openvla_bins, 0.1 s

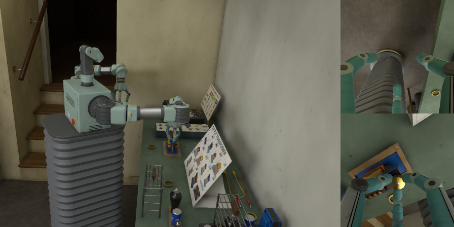R 20 159 1842, -8 93 36, -83 14 -54, 20, tips 0 -18 146, 17 8 146, -15 10 146. L -363 -88 2154, -7 93 37, 84 -14 52, 81, tips 0 48 146, 42 -25 146, -42 -24 147. Base. Camera 1779, 8 -93 -36

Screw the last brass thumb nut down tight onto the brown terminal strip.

128 128 128 128 128 128 11 127 112 137 150 135 142 112 143 142 128 128 128 128 128 128 144 128 128 128 128 128 128 128 128 128 128 128 128
